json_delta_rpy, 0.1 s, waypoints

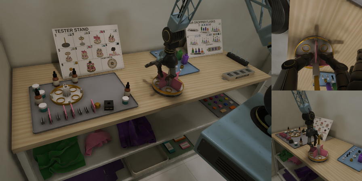R 640 -148 110, 10 -16 -98, 99 8 9, 16, tips 0 -21 176, 30 124 157, 0 19 178, -30 122 159. Camera 40 601 684, 60 -53 -60, -60 -79 10

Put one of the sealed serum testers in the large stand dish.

{"arm": {"position": {"x": -1.6, "y": 45.3, "z": 15.7}, "rotation": {"roll": -0.1, "pitch": 0.1, "yaw": 0.0}, "grip": 0.20, "thumb": {"thumb_x": 0.0, "thumb_y": -7.0, "thumb_z": 0.0}, "index": {"index_x": 0.0, "index_y": -0.5, "index_z": 0.4}, "middle": {"middle_x": 0.0, "middle_y": 6.9, "middle_z": 0.0}, "ring": {"ring_x": 0.0, "ring_y": 1.5, "ring_z": -1.5}}}
